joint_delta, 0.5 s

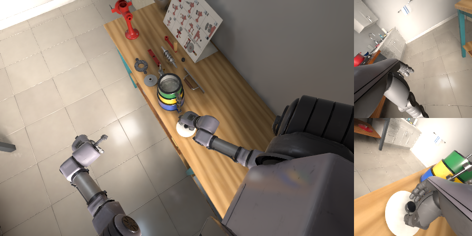R joints -25 5 89 -3 -28 11, 300 -311 36, 0 0 -100, 100 -9 0, 40, tips 15 19 124, 23 74 126, 5 75 125, -11 40 66, -27 38 59. L joints 30 -10 45 164 39 -169, 621 46 123, 0 0 -100, -100 0 0, 96, tips 15 12 123, 26 -105 124, 5 -106 125, -16 -106 122, -40 -102 103. Torso joints 746. Base. Camera 189 -45 971, 18 -28 -94, -84 -54 0

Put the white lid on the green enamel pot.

R501499495498504500482t500507500i498488500m500490500r500500501l500499500 B500500500
